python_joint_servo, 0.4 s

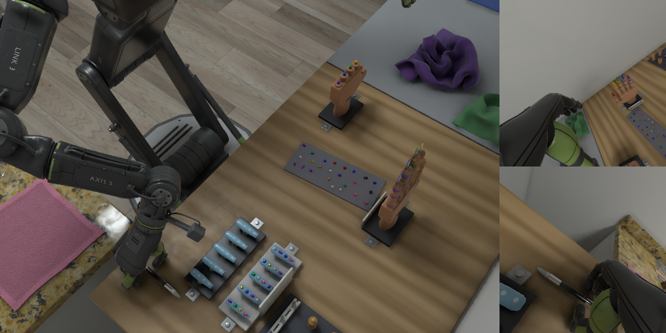R joints 40 61 -71 95 35 -91 131, 397 -456 776, -1 0 -100, -1 -100 1, 16, tips 17 25 106, 17 68 108, 6 43 75, -10 40 66, -21 39 60. L joints 103 30 -73 98 70 -97 64, 522 94 1201, 0 0 -100, -100 0 0, 96, tips 15 12 123, 21 -106 124, 4 -106 125, -13 -107 122, -28 -104 102. Torso joints 460. Base. Camera 834 -586 1757, -38 40 -84, 77 64 -4
right.servo_j([0.704, 1.072, -1.240, 1.666, 0.606, -1.593, 2.295])
right.gripper.move(0.016)
right.move_thumb(0.017, 0.025, 0.106)
right.move_index(0.017, 0.068, 0.108)
right.move_middle(0.006, 0.043, 0.075)
right.move_ring(-0.010, 0.040, 0.066)
right.move_little(-0.021, 0.039, 0.060)
left.servo_j([1.796, 0.530, -1.275, 1.716, 1.223, -1.692, 1.111])
left.gripper.move(0.096)
left.move_thumb(0.015, 0.012, 0.123)
left.move_index(0.021, -0.106, 0.124)
left.move_middle(0.004, -0.106, 0.125)
left.move_ring(-0.013, -0.107, 0.122)
left.move_little(-0.028, -0.104, 0.102)
torso.move(0.460)
base.move(0.000, 0.000, 0.000)

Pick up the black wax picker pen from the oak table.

right.gripper.move(0.007)
right.move_thumb(0.017, 0.030, 0.106)
right.move_index(0.018, 0.061, 0.108)
right.move_middle(0.006, 0.043, 0.074)
right.move_little(-0.021, 0.039, 0.059)
